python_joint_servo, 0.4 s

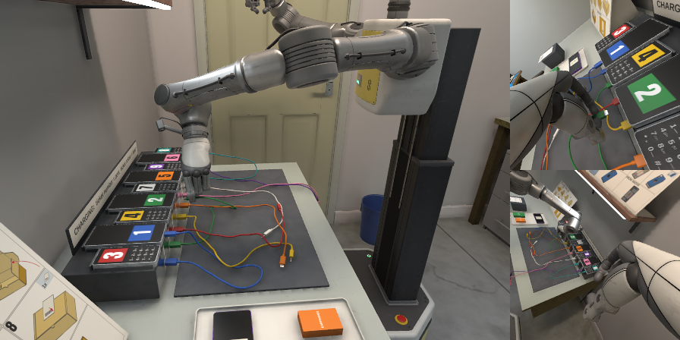R joints 80 68 -27 102 -72 93 -160, 479 -169 519, -13 12 -98, 72 69 -1, 12, tips 16 31 122, 18 71 124, 7 47 80, -11 44 71. L joints 78 57 -90 70 -109 95 -48, 660 406 87, 1 -1 -100, 19 -98 1, 0, tips 18 -40 122, 20 -62 123, 7 -49 67, -11 -47 60. Torso joints 770. Base. Camera 516 1117 487, -1 -91 -41, -100 1 0
right.servo_j([1.404, 1.185, -0.472, 1.777, -1.259, 1.626, -2.792])
right.gripper.move(0.012)
right.move_thumb(0.016, 0.031, 0.122)
right.move_index(0.018, 0.071, 0.124)
right.move_middle(0.007, 0.047, 0.080)
right.move_ring(-0.011, 0.044, 0.071)
left.servo_j([1.357, 0.989, -1.565, 1.227, -1.900, 1.655, -0.836])
left.gripper.move(0.000)
left.move_thumb(0.018, -0.040, 0.122)
left.move_index(0.020, -0.062, 0.123)
left.move_middle(0.007, -0.049, 0.067)
left.move_ring(-0.011, -0.047, 0.060)
torso.move(0.770)
base.move(0.000, 0.000, 0.000)

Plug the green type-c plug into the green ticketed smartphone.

right.servo_j([1.404, 1.185, -0.472, 1.778, -1.258, 1.626, -2.791])
right.move_thumb(0.017, 0.030, 0.122)
left.servo_j([1.351, 0.959, -1.565, 1.169, -1.912, 1.636, -0.860])
left.move_thumb(0.021, -0.062, 0.111)
left.move_index(0.023, -0.041, 0.111)
left.move_middle(0.007, -0.048, 0.068)
